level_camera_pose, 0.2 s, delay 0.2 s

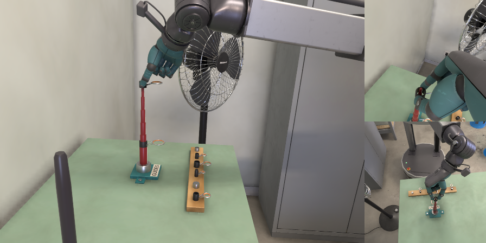R -88 147 738, -49 87 1, 4 1 100, 0, tips 15 33 122, 16 63 122, 7 32 73, -8 30 66, -17 30 59. Camera 404, 1 32 95, 100 -3 0
R478537434451587501504501600000t500500500i500500500m500500500r500500500l500500500

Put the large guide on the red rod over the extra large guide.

R478554434t500506498i500495499r499500499l501500501
